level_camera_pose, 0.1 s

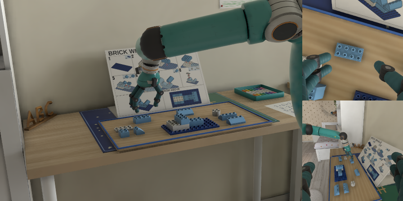R 508 106 1464, -99 12 -8, -9 -6 99, 126, tips 0 -75 146, 12 74 147, -12 74 147. L -40 408 1397, -16 96 24, 84 0 54, 73, tips 0 46 146, 12 -44 146, -12 -44 146. Base. Camera 1228, -1 27 96, 100 5 0
R627527616401512492491494599126t500500500i500500500m500500500 L490602599484596524584500554073t500500500i500500500m500500500 B500500500

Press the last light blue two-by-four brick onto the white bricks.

L486606602489596527592499540073m500499500
